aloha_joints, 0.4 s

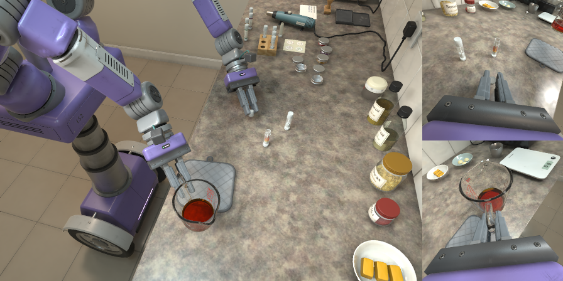R joints 1 41 1 117 61 -55 143, 542 -282 91, 58 -54 -61, -68 -73 0, 16. L joints 16 60 12 84 67 26 48, 636 56 45, 49 -69 -53, -82 -58 0, 16. Torso joints 300. Camera 702 -574 664, -19 60 -77, 96 27 -3
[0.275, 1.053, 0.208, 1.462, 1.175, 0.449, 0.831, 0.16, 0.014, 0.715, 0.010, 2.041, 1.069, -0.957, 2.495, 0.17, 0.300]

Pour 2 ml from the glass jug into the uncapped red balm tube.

[0.278, 1.055, 0.208, 1.457, 1.174, 0.457, 0.828, 0.11, 0.032, 0.635, 0.022, 2.165, 0.857, -0.897, 2.510, 0.00, 0.300]
